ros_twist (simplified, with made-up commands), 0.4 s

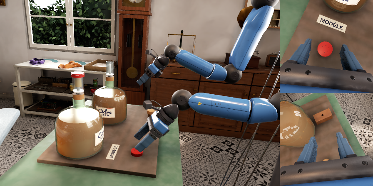R 610 -226 196, 63 -17 -76, -26 -97 -1, 49. L 573 174 67, 64 11 -76, 17 -99 0, 71. Base. Camera 517 861 483, 9 -95 -31, -99 -11 5

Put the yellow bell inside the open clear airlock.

right_twist: {linear: {x: -0.086, y: -0.114, z: -0.185}, angular: {x: -0.01, y: 0.02, z: -0.17}}
right_gripper: {position: 0.049}
left_twist: {linear: {x: 0.000, y: 0.000, z: 0.000}, angular: {x: 0.00, y: 0.00, z: 0.00}}
left_gripper: {position: 0.071}
cmd_vel: {linear: {x: 0.000, y: 0.000}, angular: {z: 0.000}}
